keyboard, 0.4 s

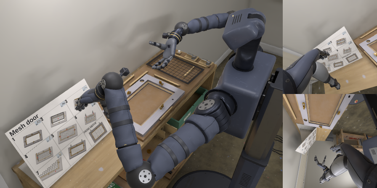R 53 759 1132, -79 -22 -57, 15 84 -53, 96, tips 15 -12 123, 21 106 124, 4 106 125, -13 107 122, -28 104 102. L -179 785 786, 0 100 0, 85 0 -52, 96, tips 15 12 123, 21 -106 124, 4 -106 125, -13 -107 122, -28 -104 102. Base. Camera 1954, 0 66 75, 100 0 0

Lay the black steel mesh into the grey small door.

R> a25 f31 w103 k50 e32 l30
